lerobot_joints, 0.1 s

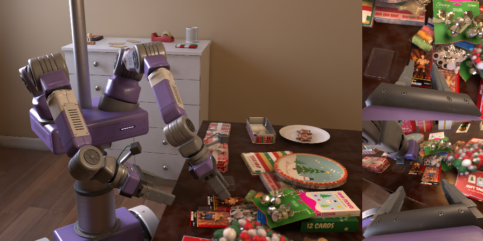R joints 3 66 -11 66 65 59 54, 628 -45 855, 23 84 -49, 96 -26 0, 94. L joints -22 74 -24 61 138 -45 97, 654 145 806, 33 46 -82, 81 -58 0, 42. Torso joints 181. Camera 1466 -550 1409, -78 52 -34, 56 83 0
{"right_j1.pos": 3.2, "right_j2.pos": 66.0, "right_j3.pos": -11.5, "right_j4.pos": 66.1, "right_j5.pos": 64.9, "right_j6.pos": 59.0, "right_j7.pos": 53.8, "right_grip.pos": 100, "left_j1.pos": -22.2, "left_j2.pos": 74.4, "left_j3.pos": -24.3, "left_j4.pos": 61.3, "left_j5.pos": 138.4, "left_j6.pos": -45.4, "left_j7.pos": 97.2, "left_grip.pos": 45, "t1.pos": 180.9}

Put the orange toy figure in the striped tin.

{"right_j1.pos": 3.2, "right_j2.pos": 66.0, "right_j3.pos": -11.5, "right_j4.pos": 66.2, "right_j5.pos": 64.9, "right_j6.pos": 58.9, "right_j7.pos": 53.8, "right_grip.pos": 100, "left_j1.pos": -21.6, "left_j2.pos": 76.4, "left_j3.pos": -24.3, "left_j4.pos": 59.8, "left_j5.pos": 138.2, "left_j6.pos": -45.1, "left_j7.pos": 98.3, "left_grip.pos": 45, "t1.pos": 180.9}
